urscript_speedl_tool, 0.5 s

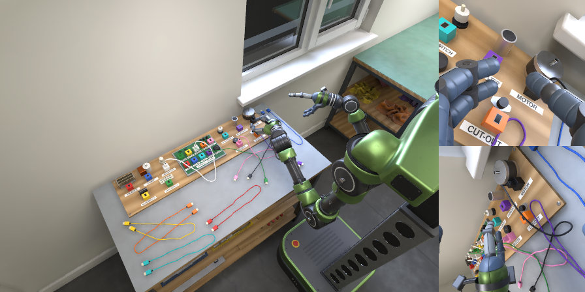R 388 971 1000, -70 62 36, 63 77 -10, 126, tips 0 -75 145, 12 74 146, -12 74 146. L 172 1062 961, -60 46 65, 54 -36 76, 24, tips 0 22 146, 12 -20 147, -12 -20 147. Base. Camera 1995, -1 79 61, 100 2 0

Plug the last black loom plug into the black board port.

speedl(in_tool([-0.001, 0.000, 0.000, 0.00, 0.00, 0.00]), a=5) # right
rq_move(0) # right
set_thumb([0.000, 0.000, 0.000]) # right
set_index([0.000, 0.000, 0.000]) # right
set_middle([0.000, 0.000, 0.000]) # right
speedl(in_tool([0.010, -0.123, -0.082, 0.10, 0.55, -0.19]), a=5) # left
rq_move(206) # left
set_thumb([0.000, 0.000, 0.000]) # left
set_index([0.000, 0.000, 0.000]) # left
set_middle([0.000, 0.000, 0.000]) # left
set_base([0.000, 0.000, 0.000])
